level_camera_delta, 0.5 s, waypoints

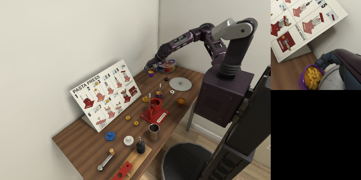R 71 579 859, -1 100 0, -97 -1 26, 45, tips 12 9 104, 20 67 105, 5 67 105, -8 36 47, -18 35 42. Base. Camera 739, -5 65 76, 100 8 0

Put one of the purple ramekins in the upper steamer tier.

R499500500500500500486t501519497i499491499m500491498r500498501l500500500 B500501467
